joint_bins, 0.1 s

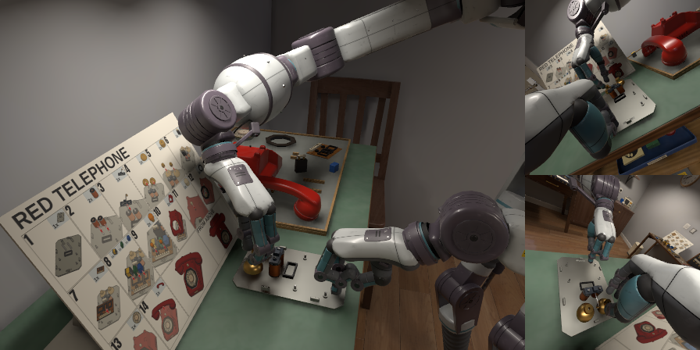R joints 79 27 -74 70 104 -68 -70, 742 -22 69, -2 5 -100, -20 98 5, 19, tips 22 38 153, 33 78 155, 9 78 154. L joints 33 40 -40 114 32 -46 12, 620 84 24, 21 -16 -97, -77 58 -26, 0, tips 30 -53 101, 26 -58 153, 8 -54 93. Torso joints 524. Base. Camera 924 523 503, -31 -84 -44, -94 34 1

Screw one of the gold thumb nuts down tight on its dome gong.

128 128 128 128 128 128 128 39 128 128 128 128 128 128 128 128 128 128 128 128 127 128 128 128 0 128 128 128 128 128 128 128 128 128 128 128 128 128
